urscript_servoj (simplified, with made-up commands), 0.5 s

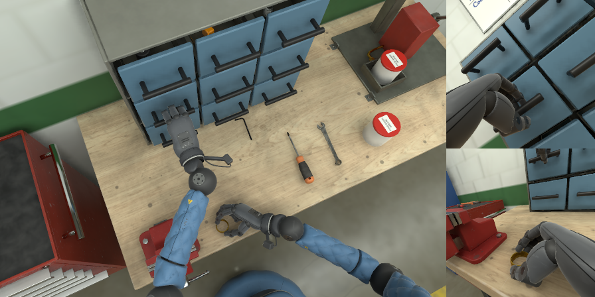R joints 13 17 -38 98 -143 35 -144, 458 22 20, 0 74 -67, 98 14 15, 31, tips 18 25 123, 26 69 124, 6 77 125, -13 40 64. L joints 62 3 -56 60 -30 -46 75, 766 29 252, 77 0 -64, -64 0 -77, 20, tips 17 -27 123, 25 -64 125, 6 -63 125, -14 -64 121. Torso joints 475. Camera 335 108 1111, 32 -17 -93, -42 -91 2
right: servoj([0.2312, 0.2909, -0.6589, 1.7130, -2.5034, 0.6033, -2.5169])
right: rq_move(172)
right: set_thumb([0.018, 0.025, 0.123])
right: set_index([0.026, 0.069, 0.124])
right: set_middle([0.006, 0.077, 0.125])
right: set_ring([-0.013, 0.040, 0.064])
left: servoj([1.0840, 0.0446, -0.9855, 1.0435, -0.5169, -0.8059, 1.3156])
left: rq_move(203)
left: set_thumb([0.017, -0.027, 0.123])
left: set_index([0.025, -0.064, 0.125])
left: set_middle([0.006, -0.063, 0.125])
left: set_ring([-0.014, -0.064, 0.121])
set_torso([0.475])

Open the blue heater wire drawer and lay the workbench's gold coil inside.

right: servoj([0.2468, 0.2911, -0.6316, 1.7490, -2.4955, 0.6596, -2.5090])
right: rq_move(211)
right: set_thumb([0.018, 0.041, 0.119])
right: set_index([0.026, 0.062, 0.123])
right: set_middle([0.006, 0.064, 0.122])
right: set_ring([-0.013, 0.040, 0.059])
left: servoj([1.0832, 0.0448, -0.9858, 1.0442, -0.5168, -0.8065, 1.3159])
left: rq_move(221)
left: set_thumb([0.017, -0.035, 0.124])
left: set_index([0.025, -0.063, 0.124])
left: set_middle([0.006, -0.064, 0.125])
left: set_ring([-0.014, -0.064, 0.120])
